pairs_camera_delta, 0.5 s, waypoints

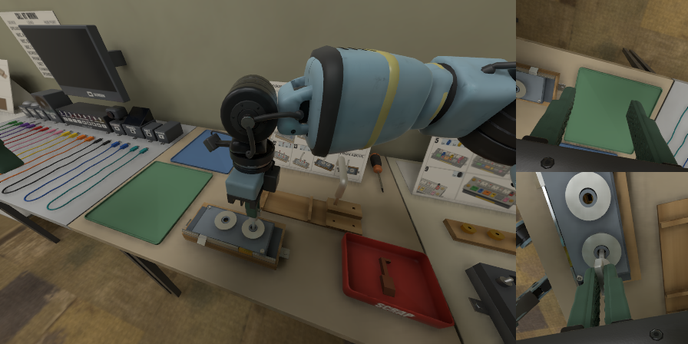R -10 77 358, -1 77 64, 31 -61 73, 7. L -315 -19 198, 1 76 65, -96 -18 21, 54. Base. Camera 419, 0 -76 -65

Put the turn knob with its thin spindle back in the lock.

R: position x=+0 y=+8 z=+7 grip=-7 | L: position x=+0 y=+0 z=+0
